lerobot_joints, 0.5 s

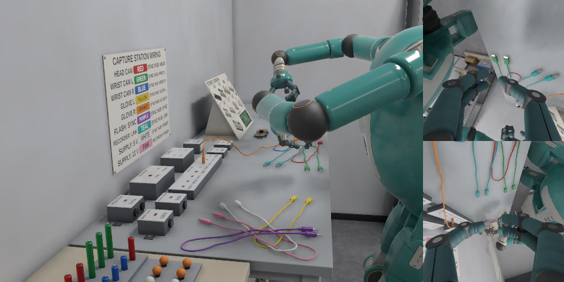R joints 60 88 -56 90 -37 78 18, 416 -309 1002, -12 74 -67, -97 7 25, 25, tips 0 -22 129, 12 20 130, -12 21 130. L joints 66 45 -61 104 -67 67 54, 329 -17 915, -43 -61 -67, 90 -24 -36, 16, tips 0 17 146, 12 -16 147, -12 -16 147. Torso joints 478. Base. Camera 258 1402 1275, 24 -94 -24, -97 -24 -3
{"right_j1.pos": 60.1, "right_j2.pos": 88.3, "right_j3.pos": -56.4, "right_j4.pos": 90.2, "right_j5.pos": -36.6, "right_j6.pos": 78.4, "right_j7.pos": 18.0, "right_grip.pos": 20, "right_thumb_x.pos": 0.0, "right_thumb_y.pos": -21.7, "right_thumb_z.pos": 129.3, "right_index_x.pos": 11.5, "right_index_y.pos": 20.4, "right_index_z.pos": 130.4, "right_middle_x.pos": -11.5, "right_middle_y.pos": 21.0, "right_middle_z.pos": 130.4, "left_j1.pos": 66.2, "left_j2.pos": 45.0, "left_j3.pos": -61.0, "left_j4.pos": 104.1, "left_j5.pos": -67.3, "left_j6.pos": 66.8, "left_j7.pos": 54.0, "left_grip.pos": 13, "left_thumb_x.pos": 0.0, "left_thumb_y.pos": 17.3, "left_thumb_z.pos": 145.5, "left_index_x.pos": 11.5, "left_index_y.pos": -16.0, "left_index_z.pos": 146.6, "left_middle_x.pos": -11.5, "left_middle_y.pos": -16.0, "left_middle_z.pos": 146.6, "t1.pos": 478.3, "forward.pos": 0.0, "left.pos": 0.0, "turn_left.pos": 0.0}

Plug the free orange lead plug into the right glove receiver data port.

{"right_j1.pos": 60.1, "right_j2.pos": 88.3, "right_j3.pos": -56.4, "right_j4.pos": 90.2, "right_j5.pos": -36.6, "right_j6.pos": 78.5, "right_j7.pos": 17.9, "right_grip.pos": 20, "right_thumb_x.pos": 0.0, "right_thumb_y.pos": -22.5, "right_thumb_z.pos": 129.3, "right_index_x.pos": 11.5, "right_index_y.pos": 20.3, "right_index_z.pos": 130.5, "right_middle_x.pos": -11.5, "right_middle_y.pos": 20.8, "right_middle_z.pos": 130.2, "left_j1.pos": 66.2, "left_j2.pos": 44.9, "left_j3.pos": -61.0, "left_j4.pos": 104.1, "left_j5.pos": -67.3, "left_j6.pos": 66.8, "left_j7.pos": 54.0, "left_grip.pos": 13, "left_thumb_x.pos": 0.0, "left_thumb_y.pos": 17.6, "left_thumb_z.pos": 145.6, "left_index_x.pos": 11.5, "left_index_y.pos": -16.3, "left_index_z.pos": 146.7, "left_middle_x.pos": -11.5, "left_middle_y.pos": -16.3, "left_middle_z.pos": 146.7, "t1.pos": 478.3, "forward.pos": 8.9, "left.pos": -89.5, "turn_left.pos": -0.1}
